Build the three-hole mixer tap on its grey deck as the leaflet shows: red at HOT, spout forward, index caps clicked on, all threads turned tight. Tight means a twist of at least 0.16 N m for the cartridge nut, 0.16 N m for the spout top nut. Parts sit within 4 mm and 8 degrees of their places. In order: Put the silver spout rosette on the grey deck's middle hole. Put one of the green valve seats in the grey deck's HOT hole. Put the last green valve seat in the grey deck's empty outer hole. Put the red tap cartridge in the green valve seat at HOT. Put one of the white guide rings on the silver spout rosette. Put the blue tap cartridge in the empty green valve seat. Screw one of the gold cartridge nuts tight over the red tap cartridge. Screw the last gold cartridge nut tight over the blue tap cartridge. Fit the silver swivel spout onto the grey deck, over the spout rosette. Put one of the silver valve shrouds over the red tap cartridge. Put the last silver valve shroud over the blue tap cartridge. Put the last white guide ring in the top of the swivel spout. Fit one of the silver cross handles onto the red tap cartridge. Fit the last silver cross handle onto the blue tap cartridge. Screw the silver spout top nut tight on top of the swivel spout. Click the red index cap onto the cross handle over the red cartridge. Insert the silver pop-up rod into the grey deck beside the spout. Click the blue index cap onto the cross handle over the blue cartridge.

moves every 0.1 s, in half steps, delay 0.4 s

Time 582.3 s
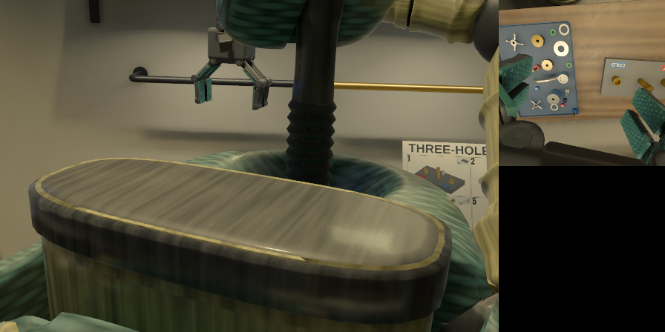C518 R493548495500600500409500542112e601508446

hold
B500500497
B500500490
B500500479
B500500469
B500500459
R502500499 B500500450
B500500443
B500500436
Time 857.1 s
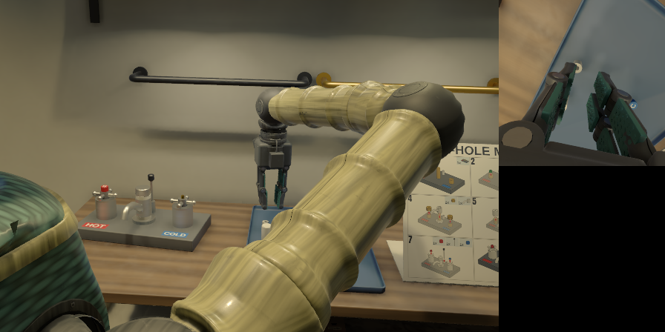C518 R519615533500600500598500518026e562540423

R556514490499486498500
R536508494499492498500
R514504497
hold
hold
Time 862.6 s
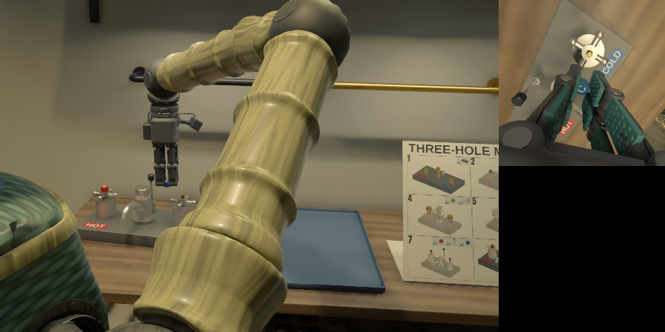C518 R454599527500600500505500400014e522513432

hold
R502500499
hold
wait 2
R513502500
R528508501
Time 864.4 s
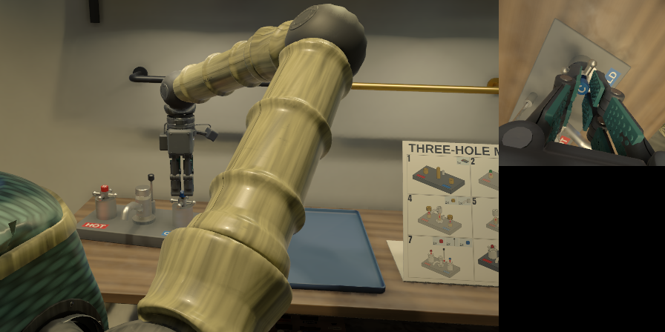C518 R464605527500600500505500400014e528515431

R500514500
R500518500500500500500
R500522500
R500526500
hold
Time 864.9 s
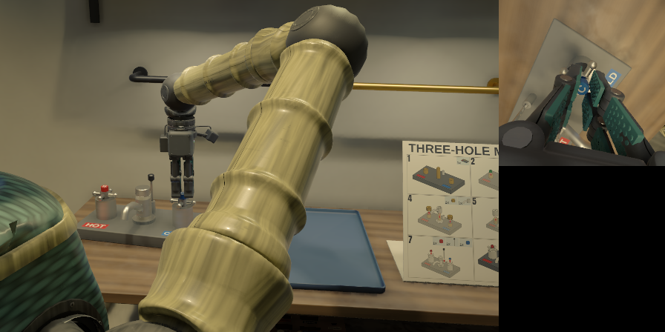C518 R464606527500600500505500400014e528516431

hold
R500514500
R500504500
R500500500
R500496500
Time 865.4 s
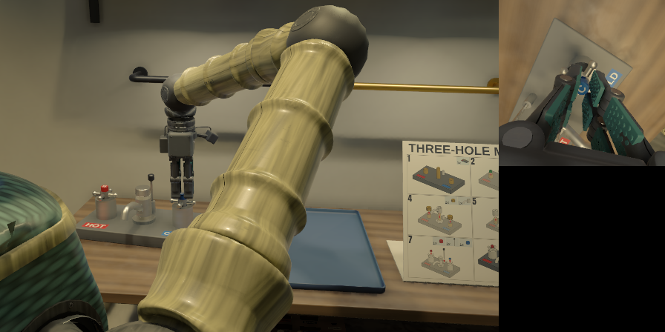C518 R463606527500600501505501400014e528516431

hold
R500496500
hold
hold
hold
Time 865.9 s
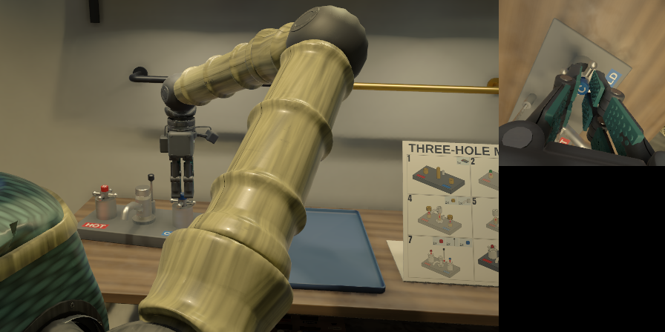C518 R464606527500600500505500400014e528516431

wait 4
R500496500500500500511
hold
hold
hold
R499494498
R499480498
R499460498
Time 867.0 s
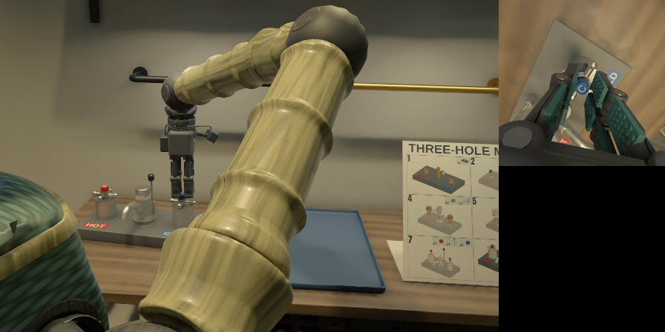C518 R464605527500600500505500400025e528516431

R499442498
R499428496500498500506
R499422492500494500500
R498422482500488500516
R496422470500482500500
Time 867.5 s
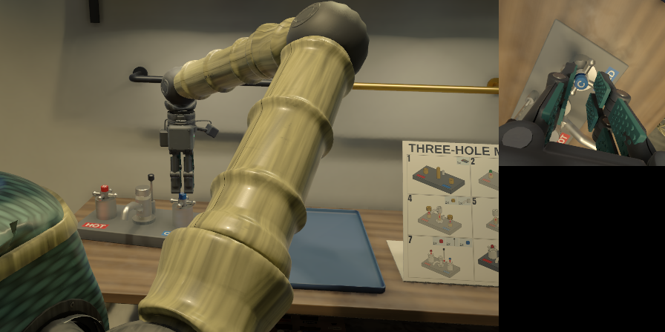C518 R464601527500600500505500400025e528514430

R498428454500474500528
R494440439500464500500
R496460438500464500525
R497482453498472501500
R498494473498484501500
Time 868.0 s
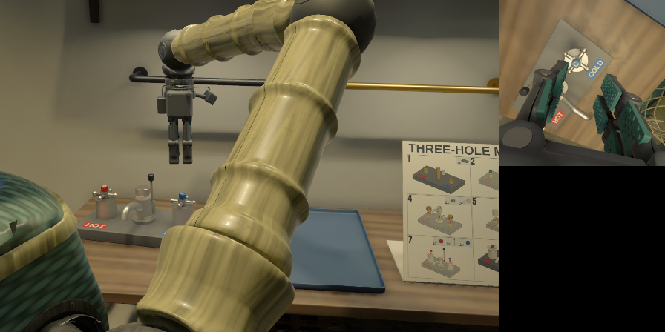C518 R463580523500600500513500401044e529506424

hold
hold
hold
hold
hold
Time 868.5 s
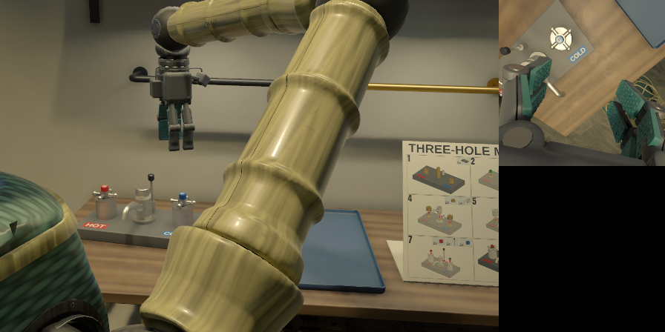C518 R462571510500600501539501408080e536501415

hold
hold
hold
hold
hold
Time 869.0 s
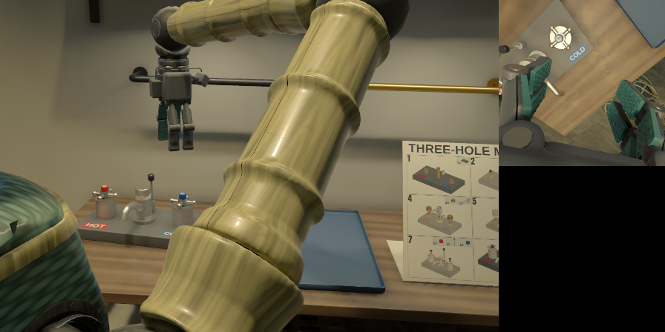C518 R462571510500600500539500408080e536501416

hold
hold
hold
hold
hold
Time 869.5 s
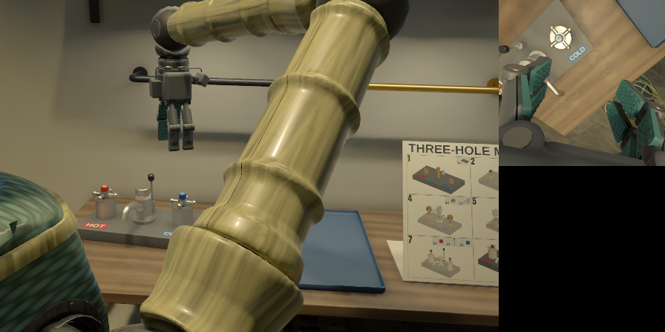C518 R462571510500600500539500408080e536501416

done
